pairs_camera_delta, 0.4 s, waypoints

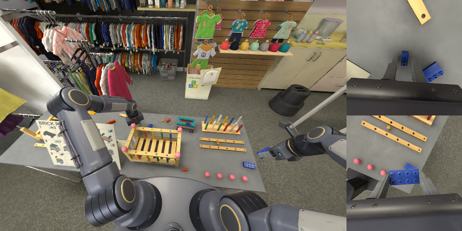R 432 168 549, -9 42 90, 92 -32 24, 63. L -259 80 876, 0 63 78, 84 -42 34, 28. Base. Camera 769, 0 -63 -78

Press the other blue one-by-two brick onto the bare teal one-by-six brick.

R: position x=+1 y=+0 z=+1 grip=-12 | L: position x=+0 y=+8 z=+12 rotation rx=+0.0 ry=+0.2 rz=+0.2 grip=-21 | base forward=+1 left=+0 turn_left=+0.0
